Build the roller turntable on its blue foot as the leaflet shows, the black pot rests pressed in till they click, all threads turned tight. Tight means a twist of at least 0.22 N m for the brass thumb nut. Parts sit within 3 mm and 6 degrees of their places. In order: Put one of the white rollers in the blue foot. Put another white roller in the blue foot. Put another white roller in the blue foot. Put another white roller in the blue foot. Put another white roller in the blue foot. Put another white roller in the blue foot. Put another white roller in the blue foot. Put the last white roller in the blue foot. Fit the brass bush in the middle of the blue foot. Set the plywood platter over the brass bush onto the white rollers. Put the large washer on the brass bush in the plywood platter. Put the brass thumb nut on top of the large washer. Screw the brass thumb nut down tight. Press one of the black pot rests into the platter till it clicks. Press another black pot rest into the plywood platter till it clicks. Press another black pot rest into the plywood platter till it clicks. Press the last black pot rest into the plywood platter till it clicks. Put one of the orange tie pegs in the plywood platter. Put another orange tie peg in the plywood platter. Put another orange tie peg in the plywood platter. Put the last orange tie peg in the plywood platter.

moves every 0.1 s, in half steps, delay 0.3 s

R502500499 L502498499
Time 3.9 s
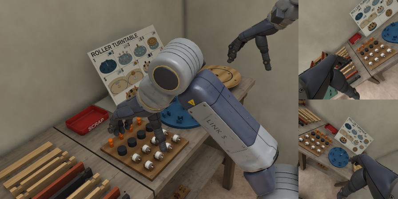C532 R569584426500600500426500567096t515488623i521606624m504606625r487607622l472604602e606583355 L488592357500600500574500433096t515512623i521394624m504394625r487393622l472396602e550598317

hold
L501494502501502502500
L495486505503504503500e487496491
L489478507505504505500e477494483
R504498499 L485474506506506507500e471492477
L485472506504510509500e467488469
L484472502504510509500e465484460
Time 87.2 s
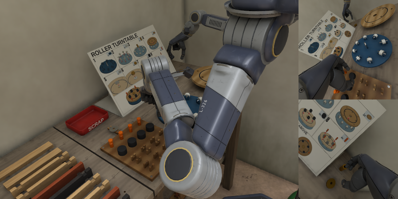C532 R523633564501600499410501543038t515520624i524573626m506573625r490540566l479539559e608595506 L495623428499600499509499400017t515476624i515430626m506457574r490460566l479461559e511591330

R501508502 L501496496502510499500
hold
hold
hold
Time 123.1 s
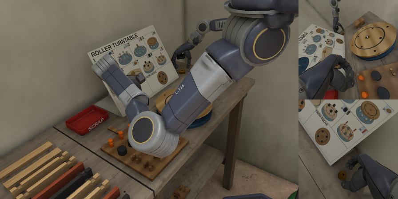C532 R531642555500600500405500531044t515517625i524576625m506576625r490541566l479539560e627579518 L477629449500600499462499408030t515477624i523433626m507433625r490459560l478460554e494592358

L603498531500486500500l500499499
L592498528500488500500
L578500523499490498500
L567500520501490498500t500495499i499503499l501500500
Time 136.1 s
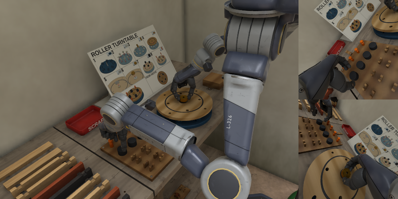C532 R523634464500600499403500526024t515528624i524568625m506566625r490543556l478542551e615601501 L463638406500600500542500409042t515481625i524425625m507424625r490460566l479461560e530605334

R502498499502544499500
R502498499502522499500
R502498499502516499500
R502498499502514499500
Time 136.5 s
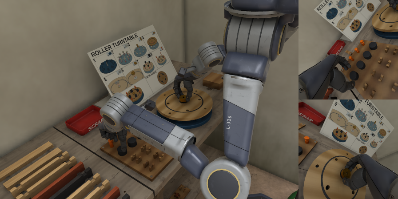C532 R523634464500600499443500582024t514528624i524567625m506566625r490543556l478542551e601608485 L463638406500600500542500409042t515481625i524425625m507424625r490460566l479461560e530605334

R502498499500514500500e485494500
R502498499500514500500
R502498499500514500500
R502498499500514500500
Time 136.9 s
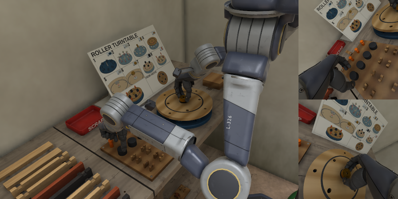C532 R523634464500600500454500589024t515528624i524567625m506566625r490543556l478542551e597608483 L463638406500600500542500409042t515481625i524425625m507424625r490460566l479461560e530605334

R502498499500514500500
R502498499500516500500
R502498499500516500500
R502498499500514500500
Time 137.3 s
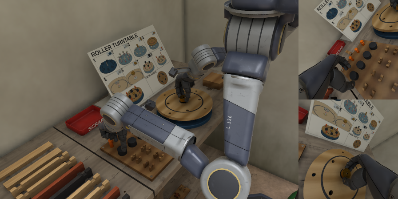C532 R523634464500600500464500593024t515528624i524567625m506566625r490543556l478542551e594607482 L463638406500600500542500409042t515481625i524425625m507424625r490460566l479461560e530605334

R494492493499512504500e496516460
R495494495499514502500e513538416
R502498501500518500500e517534407
R502496501502522499500e507520417
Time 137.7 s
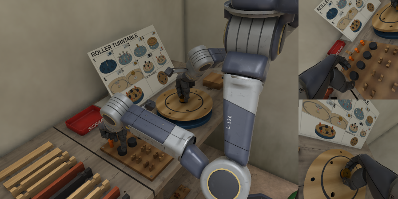C532 R523634463500600500475500597024t514528624i524567625m506566625r490543556l478542551e591607480 L463638406500600500542500409042t515481625i524425625m507424625r490460566l479461560e530605334

R500498500502526499500e498512422
R502498501501526502500e495506425
R502498501501526502500e492500432
R502498501502526499500e488494437
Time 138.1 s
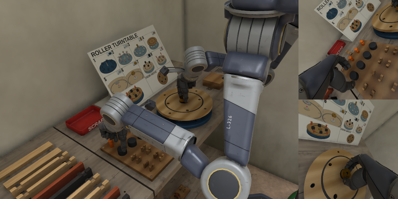C532 R523634463500600500493500600024t513528624i524567625m506567625r490543556l478542551e593614458 L463638406500600500542500409042t515481625i524425625m507424625r490460566l479461560e530605334

R502498499502526499500e485490442
R502498499500528500500e484486448
R502498501500532500500t504519494i498488496m500492497e480482447
R501498502501544502500t501506499i499497499m500498499e470470431
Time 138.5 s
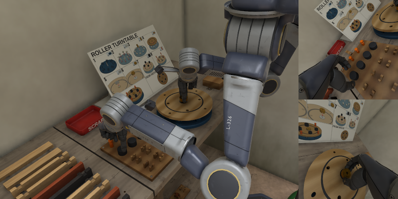C532 R523634463500600500510500599024t514528624i524567625m506566625r490543556l478542551e592614447 L463638406500600500542500409042t515481625i524425625m507424625r490460566l479461560e530605334

R502498499500550500500t500499500i500501500m500501500e463462429
R502500499500530500500t501499500i500503500m500502500
R502500499500510500500t501497500i500503500m500503500
Rt501495500i500504500m500504500
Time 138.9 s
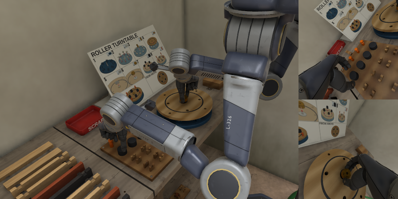C532 R523634464500600500539500592026t513527624i524568625m507567625r490543556l478542551e588609434 L463638406500600500542500409042t515481625i524425625m507424625r490460566l479461560e530605334

R504498501t501494500i500504500m500505500r500499502l500499501
R504498501500494500500t500497500i500501500m500502500r500498506l501498505e504498493
R502498501500470500500t500499500r500499504l500499504e523510494
R501498502500442500500r500499506l501499506
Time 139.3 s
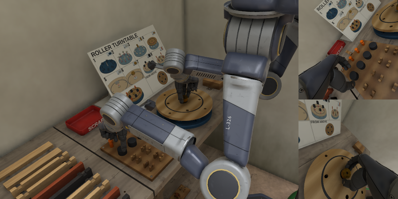C532 R523634463500600500547500588036t515522624i524573625m507572625r490542556l478541551e584606429 L463638406500600500542500409042t515481625i524425625m507424625r490460566l479461560e530605334

R502498501500416500500r500499505
R504498501500396500500r500499505l501499504
R504500499500388500500r500500502l500500502
R504500499500388500500r500500501
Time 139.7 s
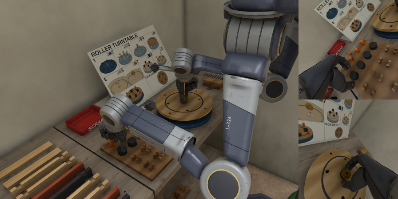C532 R523634464500600500508500600037t515520624i524573625m507573625r490540564l479539558e594612431 L463638406500600500542500409042t515481625i524425625m507424625r490460566l479461560e530605334

R504500501500388500500
R502498499498388501500
R502498501498394501500
R503498503499400502500
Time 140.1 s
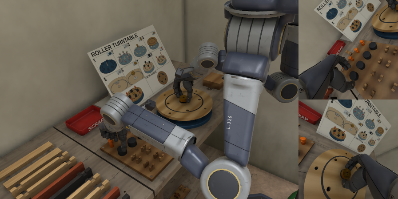C532 R523634464501600500437500578037t515520624i524573625m507573625r490540566l479539560e608618441 L463638406500600500542500409042t515481625i524425625m507424625r490460566l479461560e530605334

R501500504499402502500
R501500504500402500500e448492491
R501500504500398500500
R500498500498392501500
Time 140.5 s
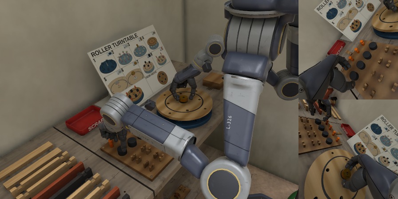C532 R523634464500600500400500509037t515520624i524573625m507573625r490540566l479539560e615619447 L463638406500600500542500409042t515481625i524425625m507424625r490460566l479461560e530605334

R502498499500388500500
R502498499501386502500
R502498501501404502500
R502498501500434500500e459480540
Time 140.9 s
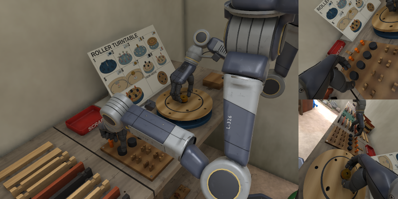C532 R523634464500600500424500435037t515520624i524573625m507573625r490540566l479539560e600616446 L463638406500600500542500409042t515481625i524425625m507424625r490460566l479461560e530605334

R502498499500454500500e487490559
R502498501500462500500e501492574
R502500501500462500500e501486574
R502500499500462500500e495480567
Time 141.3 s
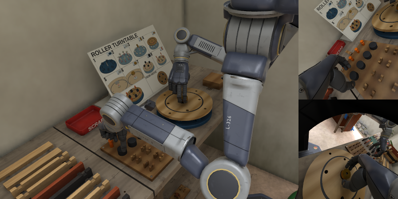C532 R522634464500600500482500402037t515520624i524573625m507573625r490540566l479539560e585610458 L463638406500600500542500409042t515481625i524425625m507424625r490460566l479461560e530605334

R501500498500452500500e490472571
R501500498500440500500e479458578
R502500499500434500500e470444576
R504500499500426500500e461432566
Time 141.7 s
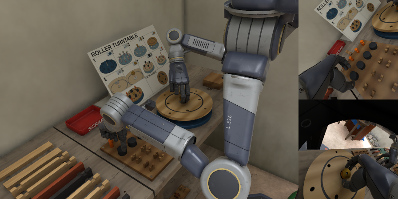C532 R523634464500600500508500400037t515520624i524573625m507573625r490540566l479539560e585608470 L463638406500600500542500409042t515481625i524425625m507424625r490460566l479461560e530605334

R504500501500414500500e448416555
R504500501499410498500t500505500i500496500m500496500e442408540
R502500499499422498500i500495501e447420520
R502498499498438501500t501509499i499497500r500500499l500500499e462444504
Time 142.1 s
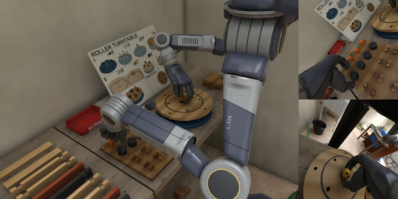C532 R522634464500600501559501420037t515520624i524573625m507573625r490540566l479539560e579596486 L463638406500600500542500409042t515481625i524425625m507424625r490460566l479461560e530605334

R504498499498466501500t502517495i499493498m499493497r500500497l501500497
R504500499500496500500t502522493i499490497m499489496e494490502
R504500501500528500500t502521493i499490497r500500497l501501497e505488519
R504498501500556500500t502523492i498489497m500490497r500500497e524490535
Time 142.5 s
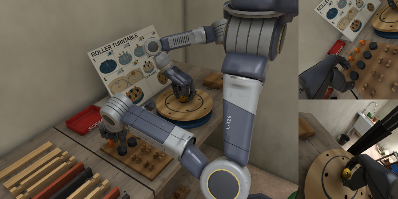C532 R522634464500600500592500461028t515527624i524569626m506570625r490540565l478539559e568579492 L463638406500600500542500409042t515481625i524425625m507424625r490460566l479461560e530605334

R506500500500582500500t503523492r500500497l500500498
R506500500500602500500t503525492i498487497m500487496r500500497l500500498e574538545
R504500501500610500500l500500498
R504500499501610502500t504525491r500501497l500501498
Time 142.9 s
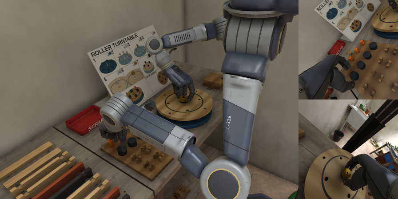C532 R522634464500600501578500437025t514528623i523568625m506568624r490540561l479540555e570577496 L463638406500600500542500409042t515481625i524425625m507424625r490460566l479461560e530605334

R504500499501610502500
R504500499499612502500
R504500499498610501500i499487496r500501499l500501498
R502500499500610500500
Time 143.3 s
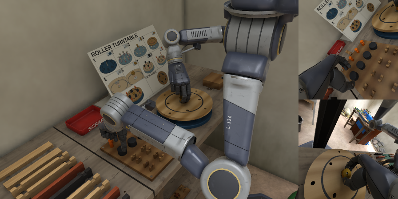C532 R523634464500600501506501400025t514528624i523568625m506568625r490540558l479540553e589587504 L463638406500600500542500409042t515481625i524425625m507424625r490460566l479461560e530605334

R502500499502610499500
R502500499501610502500t503525491r499501499
R502500499501610502500
R502500499500610500500
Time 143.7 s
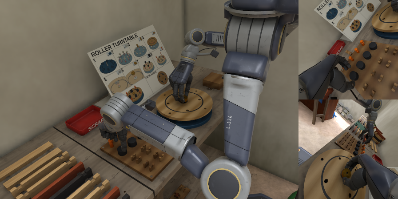C532 R523634464501600500422501437025t515528624i524568625m506568625r490542557l478542551e614605496 L463638406500600500542500409042t515481625i524425625m507424625r490460566l479461560e530605334

R500500500500610500500
R500500500502610499500
R500500500501610498500e439498487
R500502500502612499500
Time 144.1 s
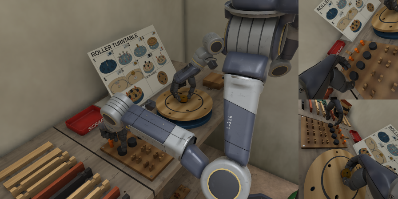C532 R523634464500600499400500505025t515528624i524568625m506568625r490542556l478542551e619613481 L463638406500600500542500409042t515481625i524425625m507424625r490460566l479461560e530605334

R501500502502612499500
R501500502502602499500e400474495
R501500502502570499500
R501498502500540500500e464492482
